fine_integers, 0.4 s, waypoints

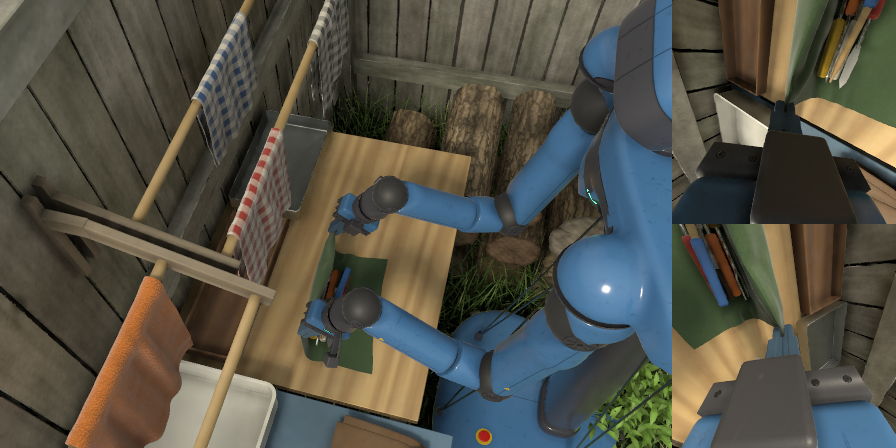R 567 -55 145, 57 0 -82, 82 0 57, 3. L 559 209 145, 57 0 -82, -82 0 -57, 3. Base. Camera 289 687 1423, 19 -50 -85, -96 -28 -5
56733,-5525,14541,18785,18689,5903,317,55867,20873,14474,-18773,18696,-5884,266,0,0,0

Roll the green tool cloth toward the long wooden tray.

62018,-5411,13436,18665,18548,6074,0,61231,20989,13239,-18682,18562,-6125,300,-7,-24,-3
